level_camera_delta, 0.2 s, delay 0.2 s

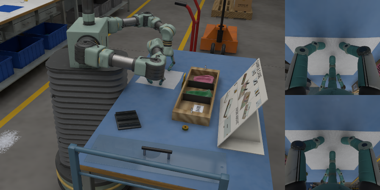R 96 814 1613, 7 98 18, -65 -9 75, 45, tips 0 -31 146, 26 17 146, -25 14 147. L 156 813 1785, -6 98 -18, 98 9 17, 40, tips 0 27 147, 24 -15 146, -24 -14 147. Base. Camera 831, 1 49 87, 100 -1 0

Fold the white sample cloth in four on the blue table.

R498506496500500501489t500506500i496496500m506497500 L500504504500500501486t500491500i495504500m506505500 B500500500
